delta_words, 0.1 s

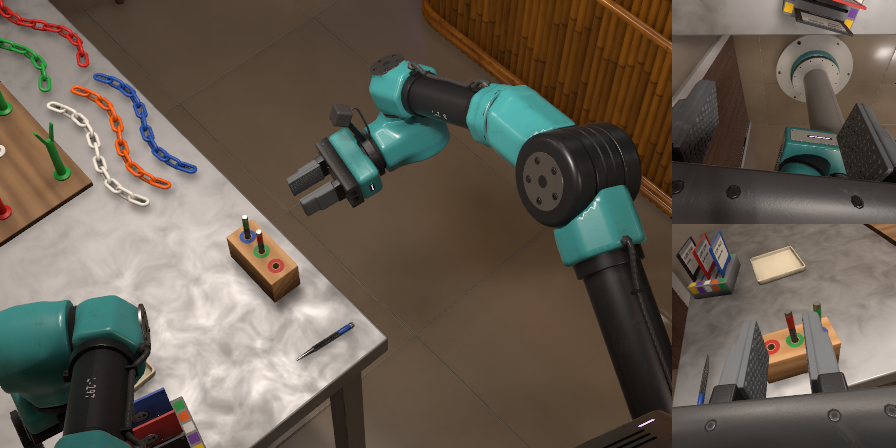R -105 1311 904, -86 17 -47, -48 -1 88, 30. L -341 1167 500, 0 100 0, 87 0 50, 94. Camera 1460, -4 84 54, 100 4 0

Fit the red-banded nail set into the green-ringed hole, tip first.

done
